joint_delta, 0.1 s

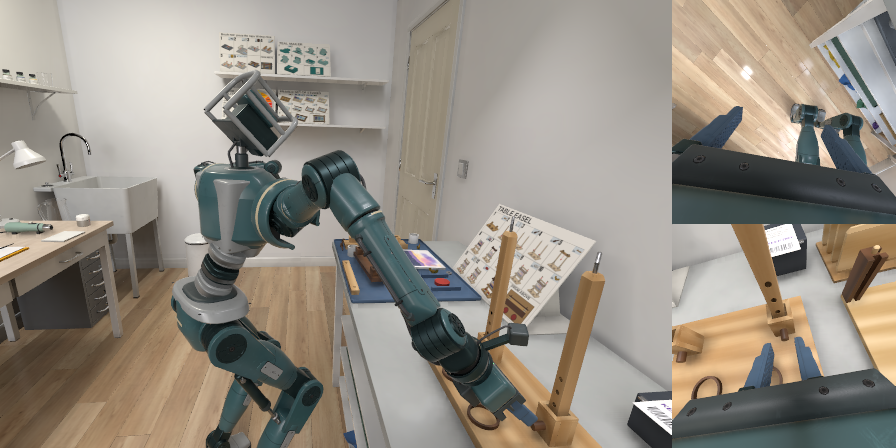R joints 32 125 -107 78 -128 -33 69, 109 -807 89, 61 -43 -67, -57 -82 1, 30. L joints 98 82 -88 128 97 -97 46, 330 332 135, 0 0 -100, 0 -100 0, 110. Torso joints 318. Base. Camera -414 -938 514, 63 72 -28, 76 -65 3

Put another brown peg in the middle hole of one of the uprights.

R500503504509502508497500 B500500500
